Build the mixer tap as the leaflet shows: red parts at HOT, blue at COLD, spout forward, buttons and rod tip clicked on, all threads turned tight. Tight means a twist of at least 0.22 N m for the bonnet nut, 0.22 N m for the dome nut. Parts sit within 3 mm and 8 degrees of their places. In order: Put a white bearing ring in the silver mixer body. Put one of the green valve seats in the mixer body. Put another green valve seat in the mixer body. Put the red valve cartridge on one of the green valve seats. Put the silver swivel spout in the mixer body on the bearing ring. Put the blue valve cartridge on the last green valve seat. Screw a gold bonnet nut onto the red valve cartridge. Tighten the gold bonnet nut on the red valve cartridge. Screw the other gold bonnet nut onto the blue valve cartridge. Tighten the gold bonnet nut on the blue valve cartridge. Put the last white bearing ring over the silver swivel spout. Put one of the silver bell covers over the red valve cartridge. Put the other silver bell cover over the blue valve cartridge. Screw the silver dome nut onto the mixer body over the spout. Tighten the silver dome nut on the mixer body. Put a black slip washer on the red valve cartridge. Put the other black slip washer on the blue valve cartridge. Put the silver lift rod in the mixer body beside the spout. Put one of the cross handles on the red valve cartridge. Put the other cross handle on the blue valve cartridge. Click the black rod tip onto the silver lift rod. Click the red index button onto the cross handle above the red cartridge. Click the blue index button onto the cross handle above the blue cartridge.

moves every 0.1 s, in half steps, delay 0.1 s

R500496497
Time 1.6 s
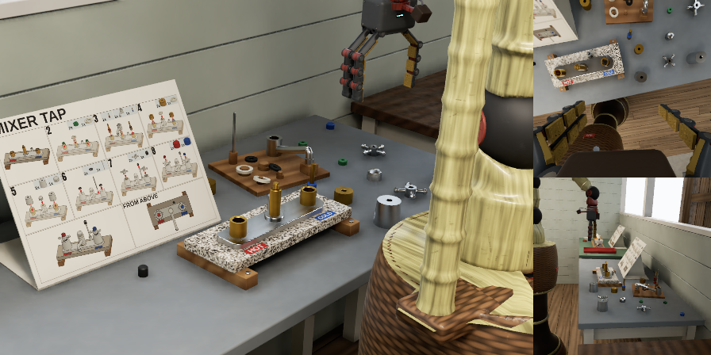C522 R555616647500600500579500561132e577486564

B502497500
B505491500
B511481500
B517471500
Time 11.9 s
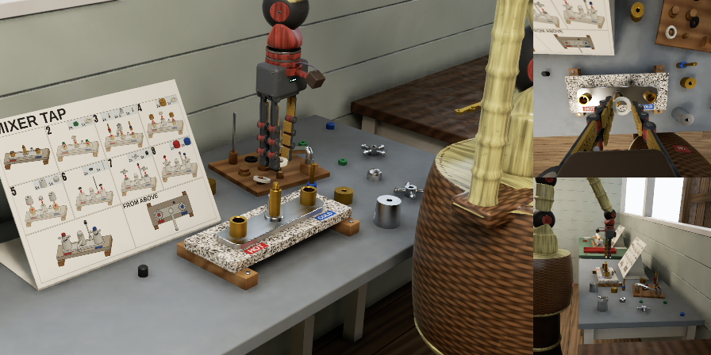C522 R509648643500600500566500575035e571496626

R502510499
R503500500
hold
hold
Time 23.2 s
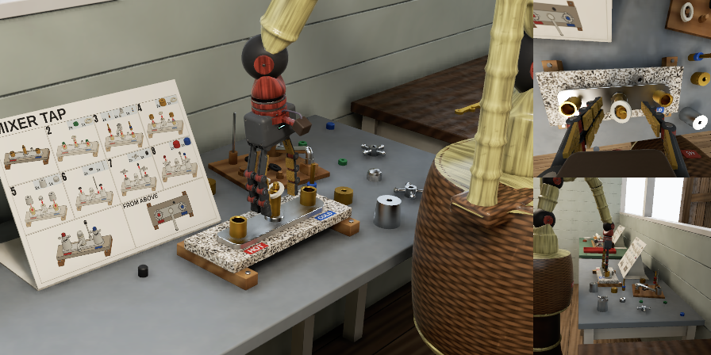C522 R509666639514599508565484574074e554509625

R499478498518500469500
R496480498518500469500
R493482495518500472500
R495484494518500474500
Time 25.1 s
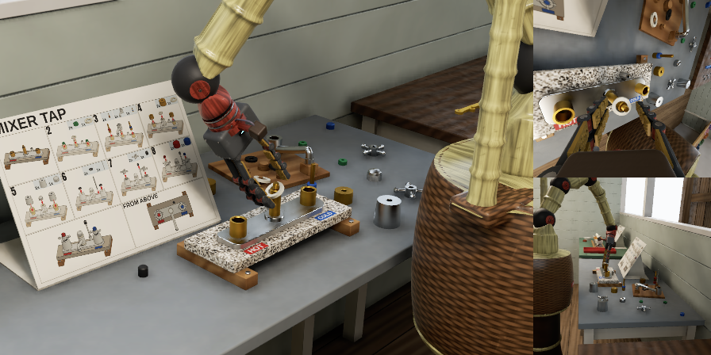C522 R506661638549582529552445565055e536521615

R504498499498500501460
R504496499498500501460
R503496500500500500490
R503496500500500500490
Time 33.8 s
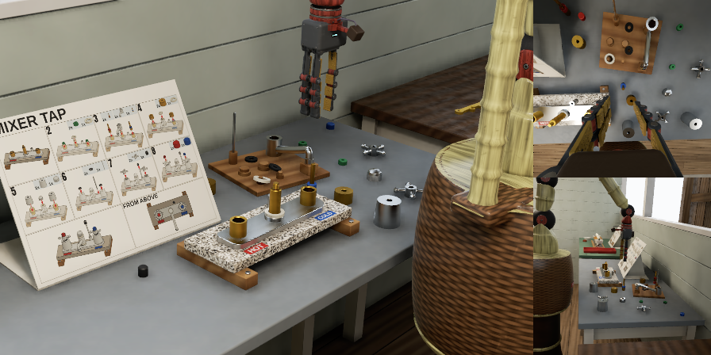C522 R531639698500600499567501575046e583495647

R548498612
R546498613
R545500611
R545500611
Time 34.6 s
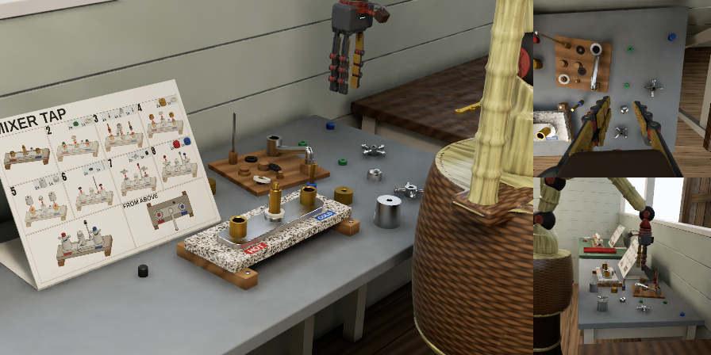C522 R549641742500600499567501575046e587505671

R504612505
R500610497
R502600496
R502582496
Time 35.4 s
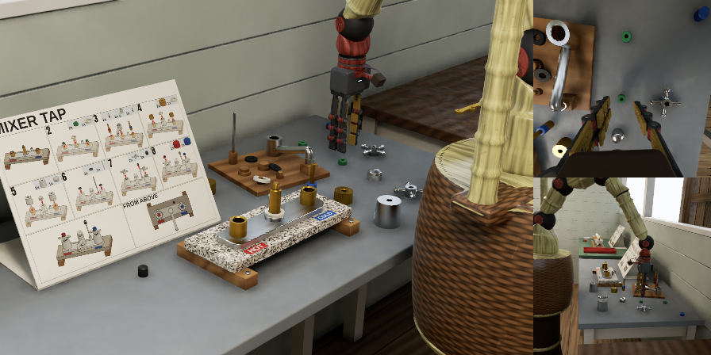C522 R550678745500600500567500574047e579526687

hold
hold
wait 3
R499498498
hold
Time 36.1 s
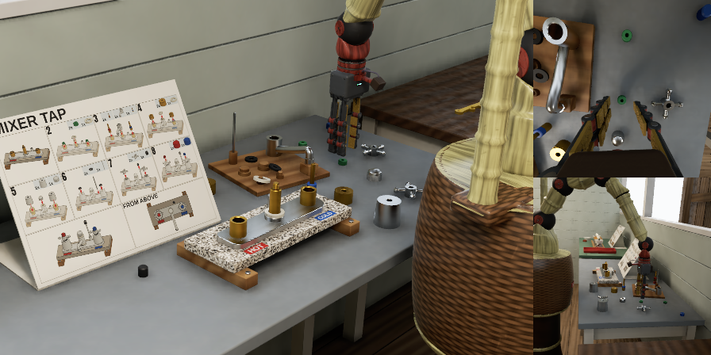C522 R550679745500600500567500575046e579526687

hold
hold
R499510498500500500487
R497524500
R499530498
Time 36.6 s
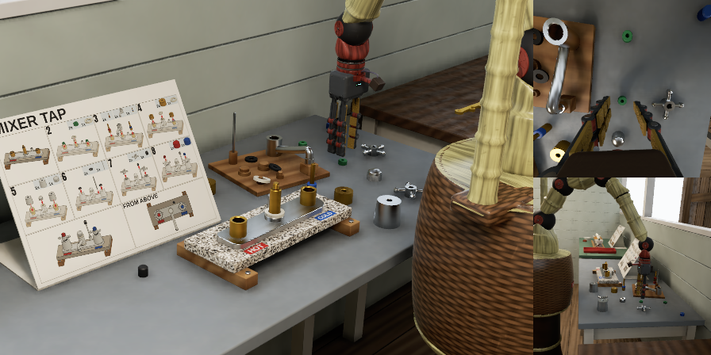C522 R549680745500600500567500575046e579527688

R500524500
R502516499
R500510497
R502502499
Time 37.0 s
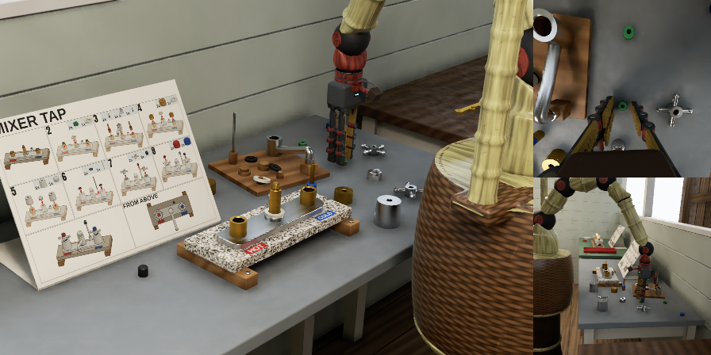C522 R549686745500600500567500575034e577531690

R502500499
hold
hold
R500496497500500500466
hold
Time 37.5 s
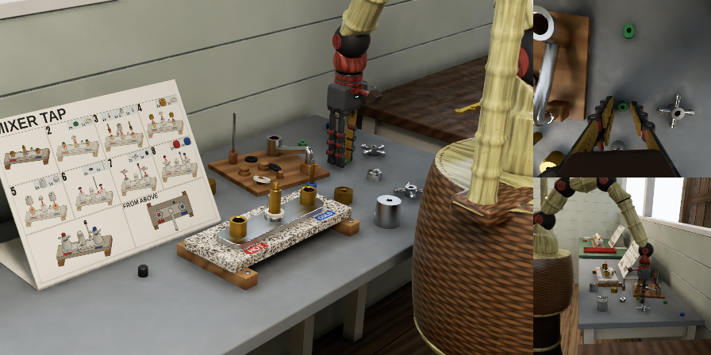C522 R549687745500600500567500575033e577532690

hold
hold
hold
hold
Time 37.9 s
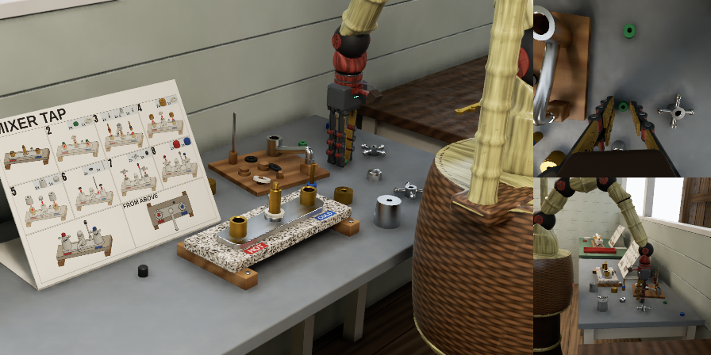C522 R549686745500600500567500575029e577532690

hold
hold
hold
hold
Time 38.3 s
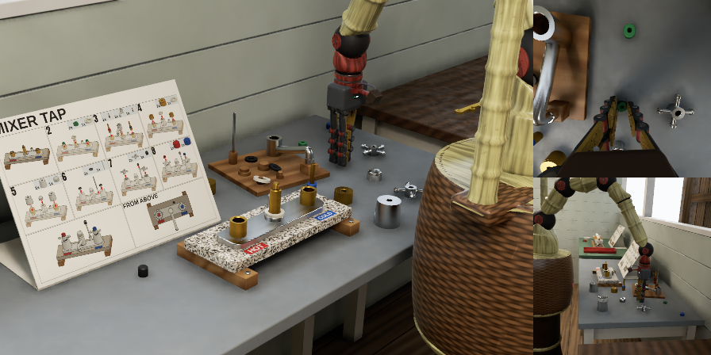C522 R549686745500600500567500575019e577532690

hold
hold
R502474499
R502448499
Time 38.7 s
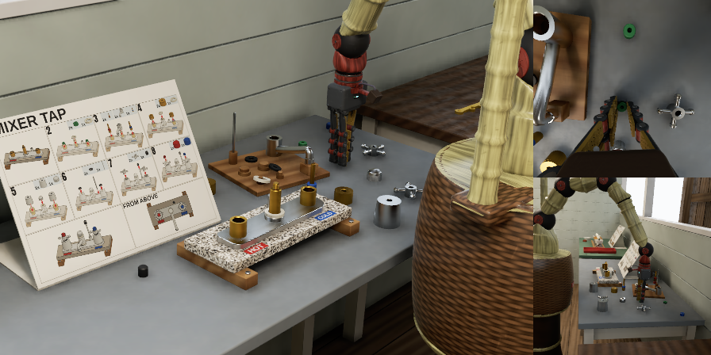C522 R549686745500600500567500575019e577532690

R496416495
R493402485
R478396471
R464404455
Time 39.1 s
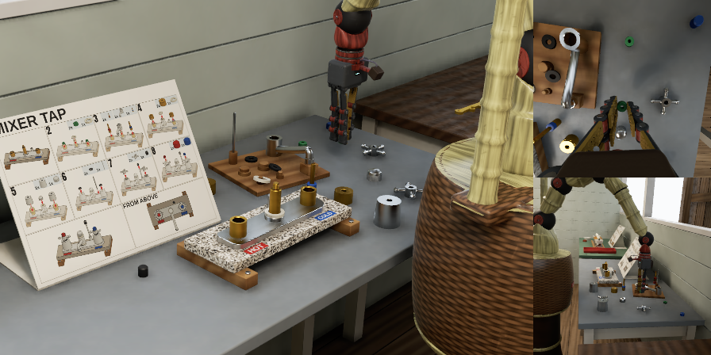C522 R548670743500600501567499575019e580522684

R447426438
R437448423
R430472412
R426486410
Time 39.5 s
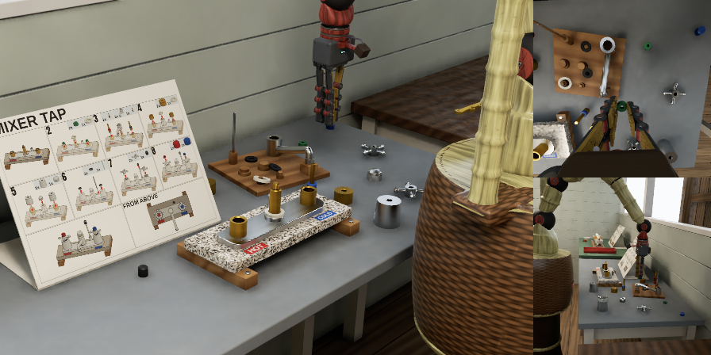C522 R537656730501600501567499574019e578511672

R428496409
R428496409
R431498409
R431498409
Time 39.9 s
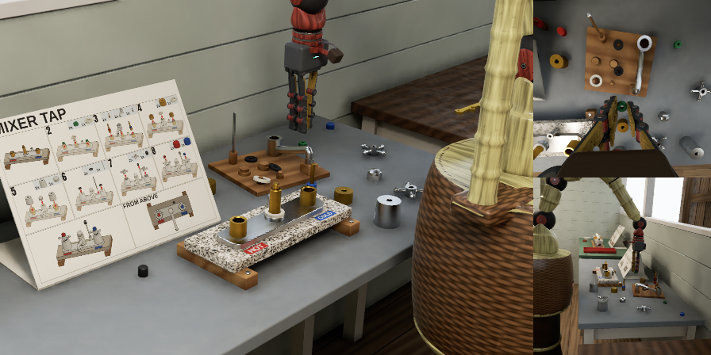C522 R521655711501600501567499574019e571509662

R432498408
R437496404
R443496399
R450496395
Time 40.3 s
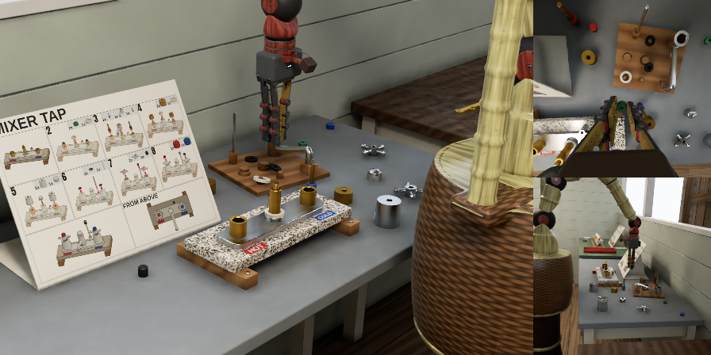C522 R507655692501600501567499574019e564508653

R460498392
R466498389
R474498389
R479498386
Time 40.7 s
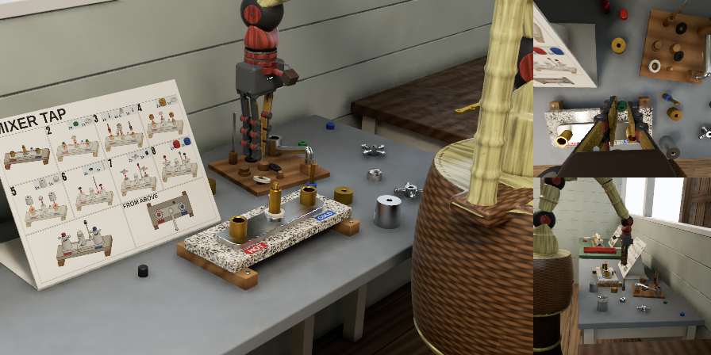C522 R498655670500600501567499574019e560507642

R487498385
R488496384
R490498383
R489500386
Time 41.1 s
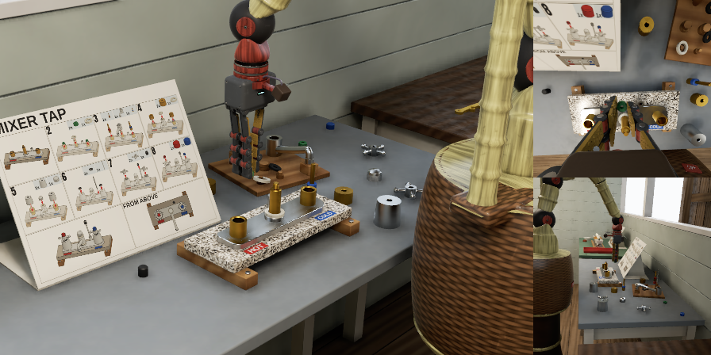C522 R495655649500600501567499574019e558505630

R490504393
R492510404
R495518426
R496524449
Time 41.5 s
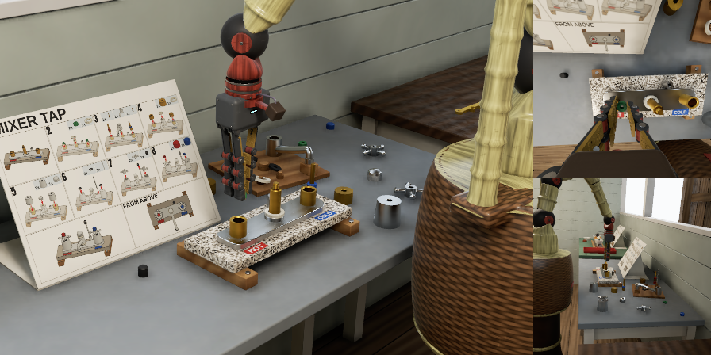C522 R492657625500600501567499575019e556505620

R499522474
R501516492
R503506497
R504500499
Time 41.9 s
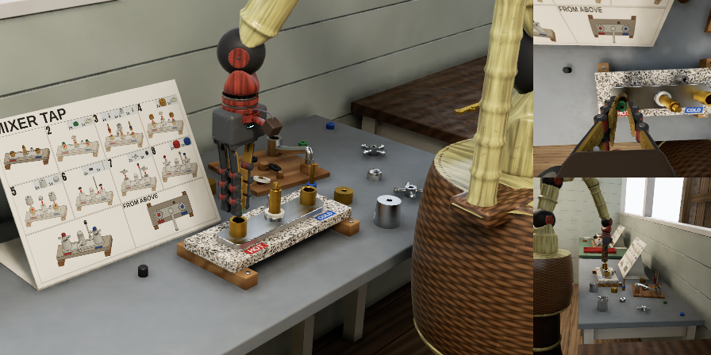C522 R491662621500600500567500575019e553508617

hold
hold
hold
hold
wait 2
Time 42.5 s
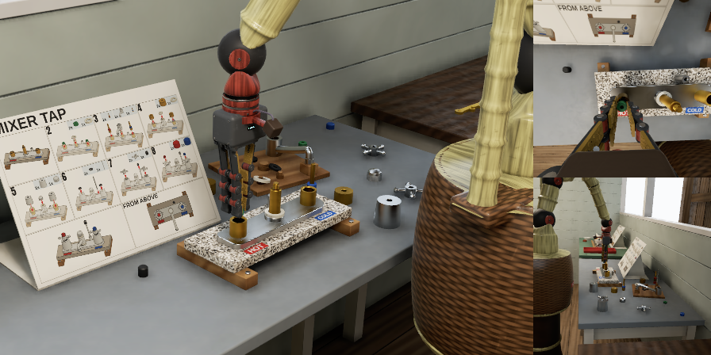C522 R491662620500600500567500575019e553508617

hold
R504496502
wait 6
R503502500
R503508500
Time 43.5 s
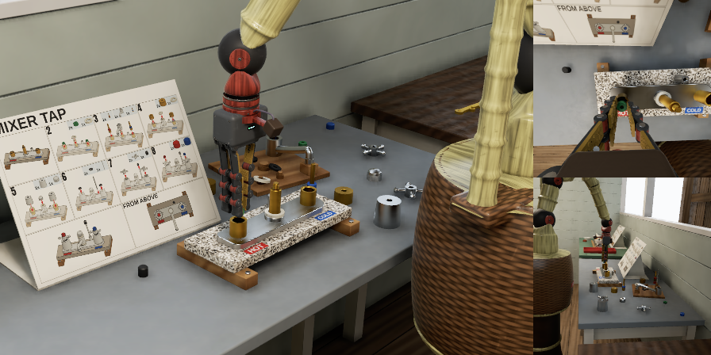C522 R491662621500600500567500575019e553508617

R503510500
R502508499
R502508499
R504508499
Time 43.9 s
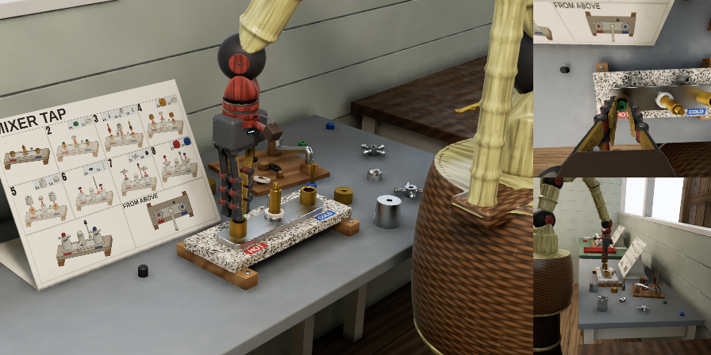C522 R491664621500600500567500575019e551509617

hold
hold
hold
hold
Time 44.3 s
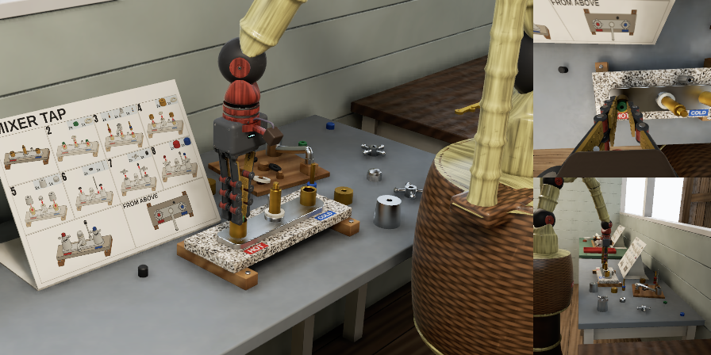C522 R491666621500600500567500575019e551510617

R503496500500500500511
hold
hold
hold
hold
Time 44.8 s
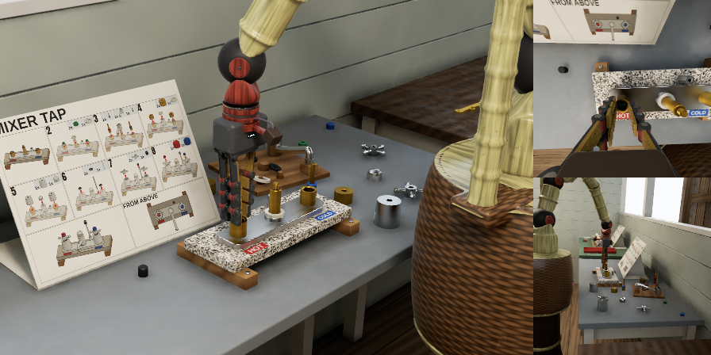C522 R491666621500600500567500575028e551510617

hold
hold
hold
R504476505500500500504
R505456515
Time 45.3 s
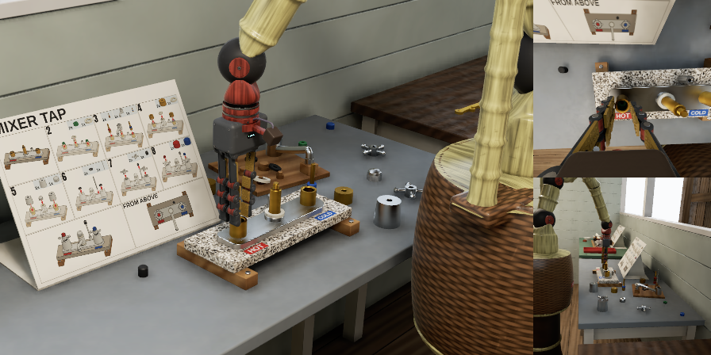C522 R492666621500600500567500575030e551510617

R506450547
R512464582
R515480608
R515492613
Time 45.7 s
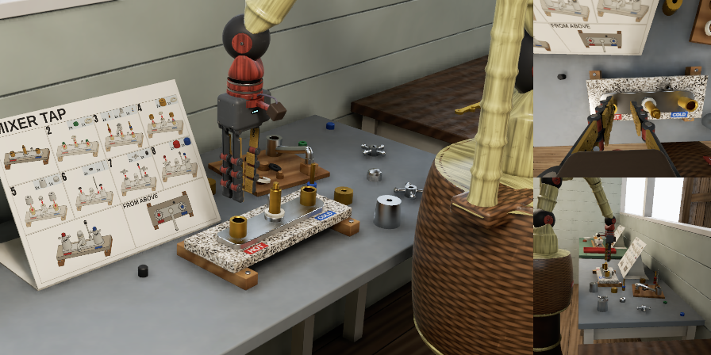C522 R493657633500600499567500575034e556506621

R516498615
R517498612
R518496614
R518496614
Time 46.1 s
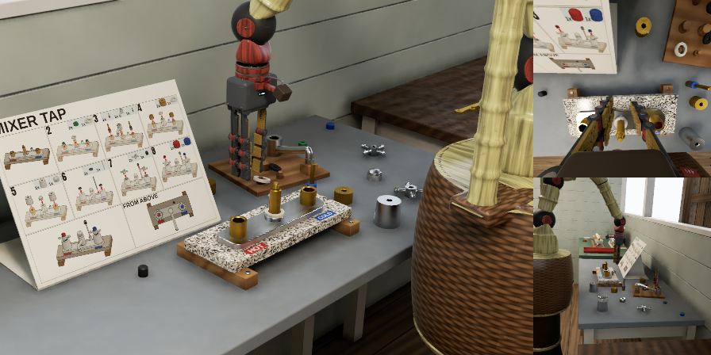C522 R496657656500600499567501575034e557506633

R516498615
R516498615
R521498614
R525498613
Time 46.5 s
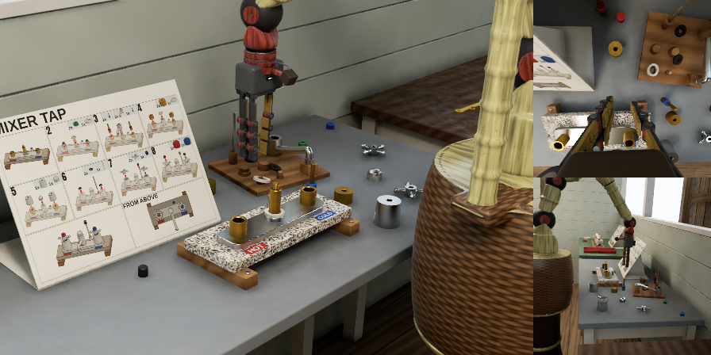C522 R499657680500600499567501574034e558509645

R531496610
R535496609
R536498611
R536500611
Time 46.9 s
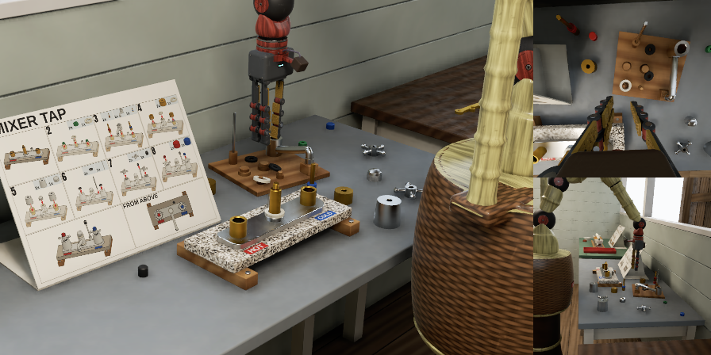C522 R505657703500600499567501575034e561512657

R536498611
R537496608
R537496608
R535498609
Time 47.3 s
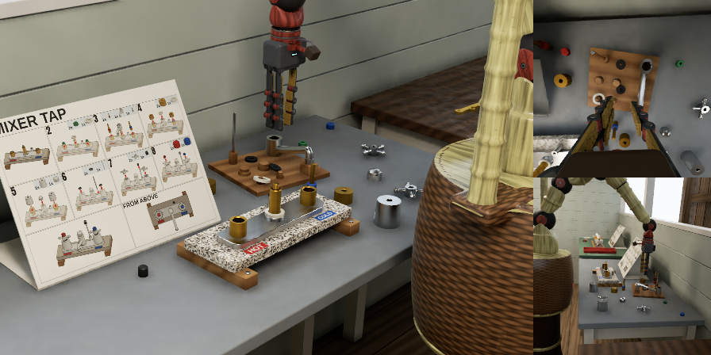C522 R512657726500600499567501575034e564516668

R536498611
R538498609
R536496611
R537500608
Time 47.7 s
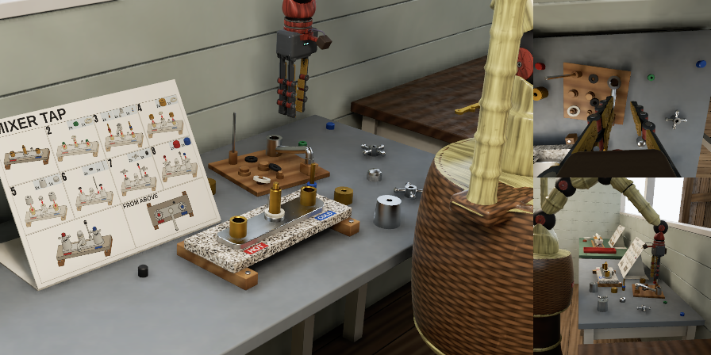C522 R520657749500600499567500575034e567523680

R534516602
R531536589
R520562557
R509578523
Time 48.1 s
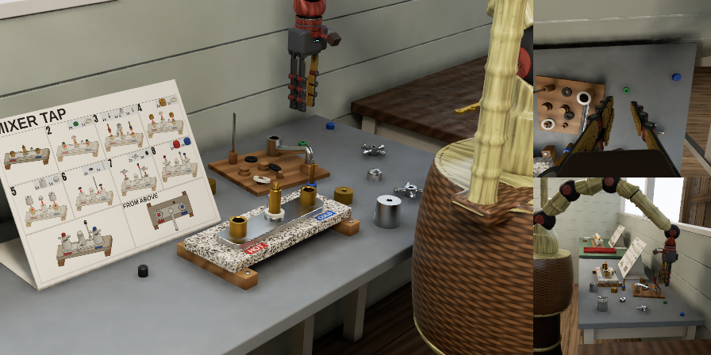C522 R526663769501600499567500575034e570533693

R501574502
R502556496
R499534496
R502520496501502502500
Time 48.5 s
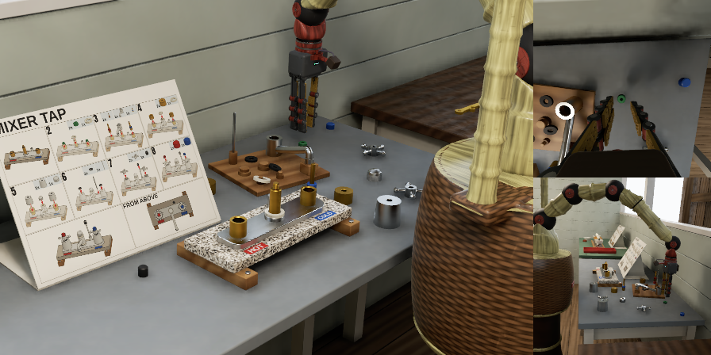C522 R527677771501600499567500575034e569544698

R500506497
hold
R500498497
hold
hold
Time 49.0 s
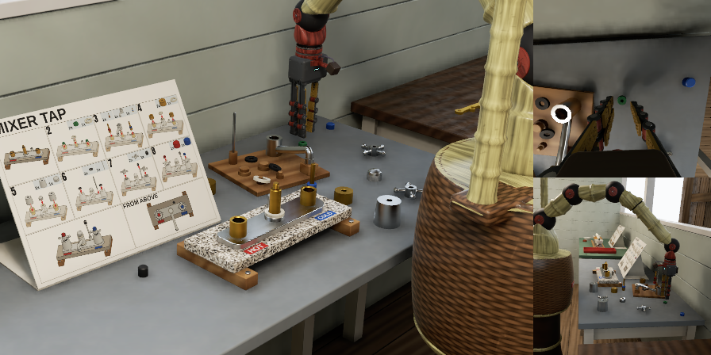C522 R527679771500600500567500574034e568545698

hold
hold
R500496497
hold
R500496497
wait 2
R499510498
R499524498
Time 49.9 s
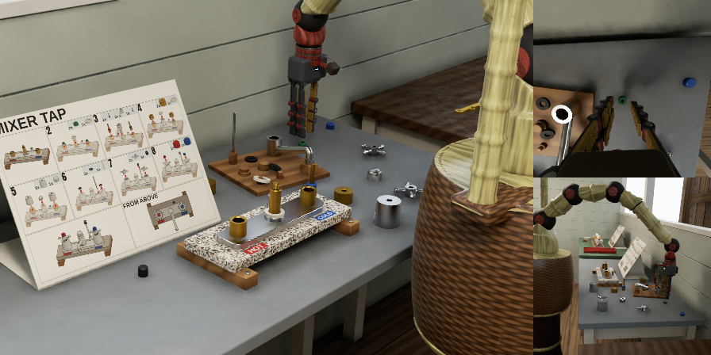C522 R526679771500600500567500574034e568545698

R499530498
R502524499
R502516499
R503510497
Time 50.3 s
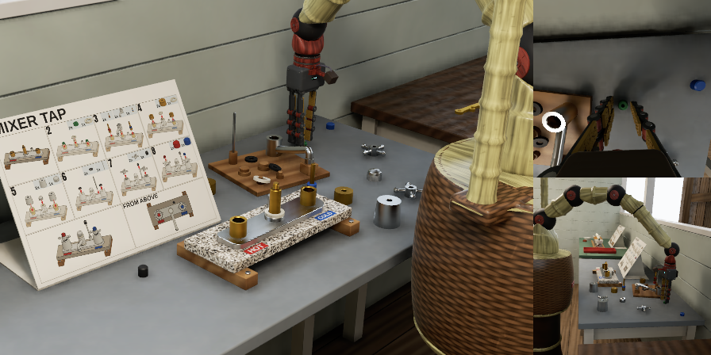C522 R526685771500600500567500574034e567549700

R502504499
hold
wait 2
R500494497500498500466
hold
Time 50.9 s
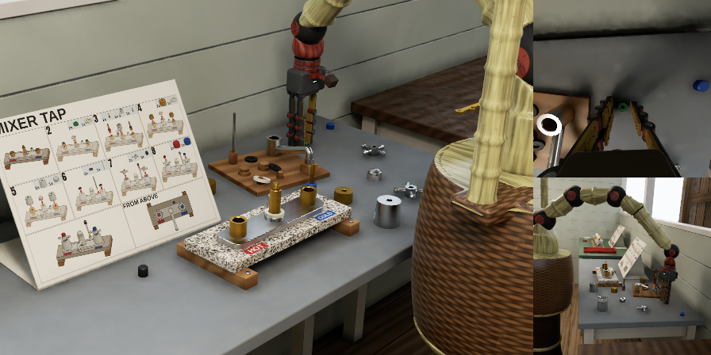C522 R526687771500600500567500574034e567551700

R502496499
hold
hold
hold
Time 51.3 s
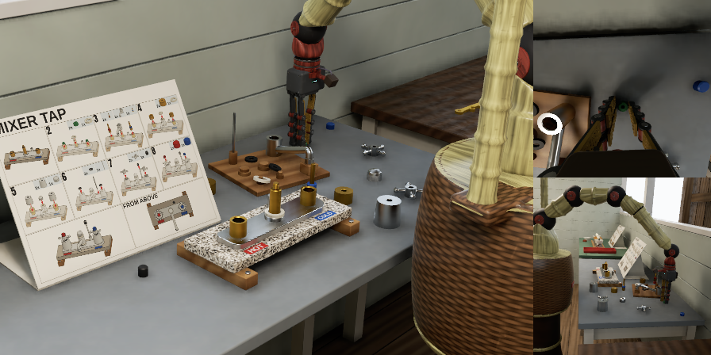C522 R526686771500600500567500575020e567551700

hold
hold
hold
hold
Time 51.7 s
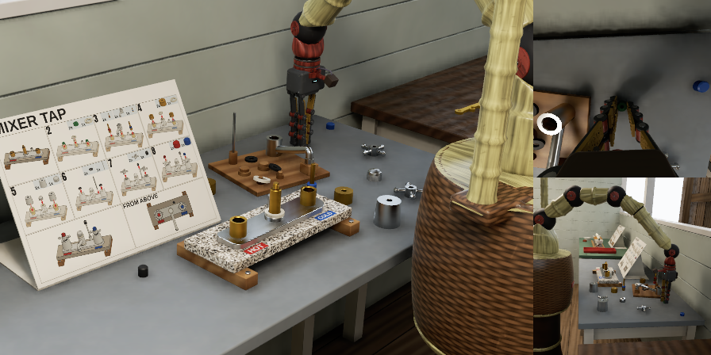C522 R526686771500600500567500575019e567551700

R502476499
R502450496
R500418494
R501404483
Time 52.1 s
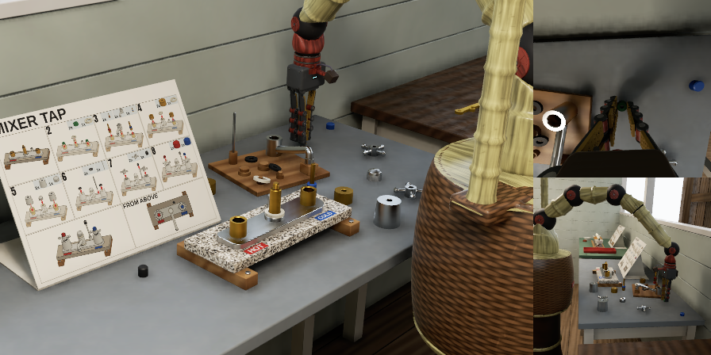C522 R526682771500600500567500575018e568547699

R501398467
R500404445
R499424422
R499444406
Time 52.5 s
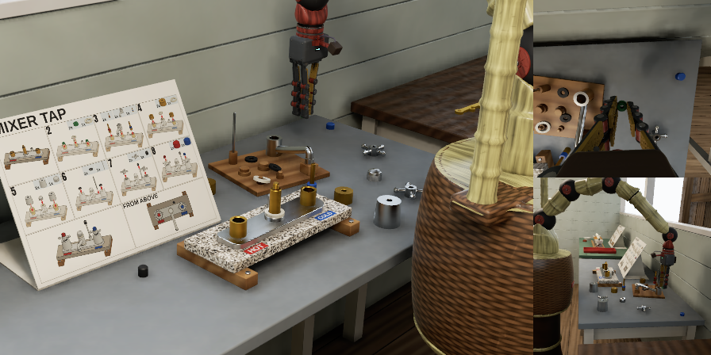C522 R526663764500600500567500575018e570532691

R501470394
R500484389
R502494385
R501496387
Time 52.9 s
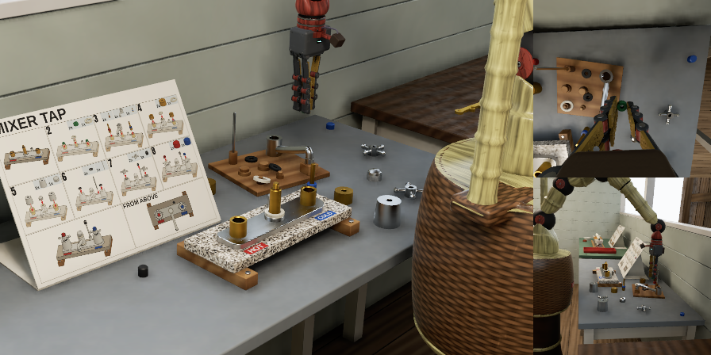C522 R526656744500600501567499575018e572518678

R501496387
R502496388
R502496388
R503498387
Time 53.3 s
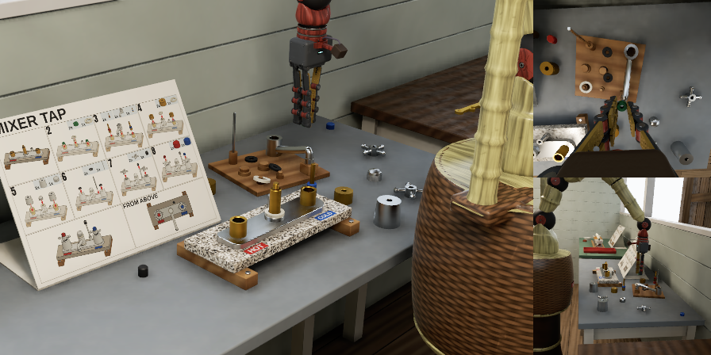C522 R525655721500600501567499575018e572510665

R502498388
R502498388
R502496388
R503496387
